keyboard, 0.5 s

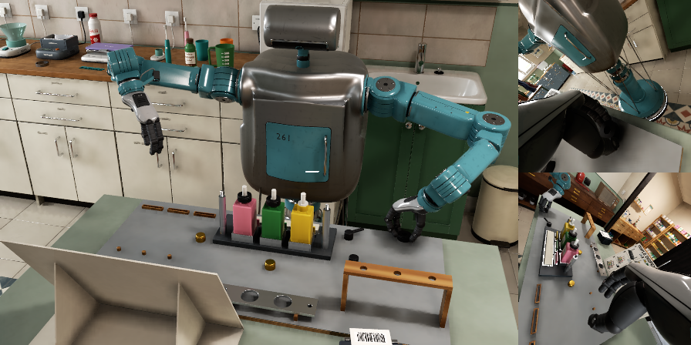R -280 580 1264, 1 100 1, 50 0 -86, 42, tips 15 18 124, 24 75 125, 6 75 126. L 382 806 1184, 1 100 -1, 72 -1 -70, 29, tips 15 -25 124, 24 -69 125, 6 -69 125. Base. Camera 834, 0 46 89, 100 0 0

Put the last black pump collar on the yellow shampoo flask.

R> x1 L> a18 r48 s3 q4 x15 thumb 0 -1 0 index 0 2 0 middle 0 2 0
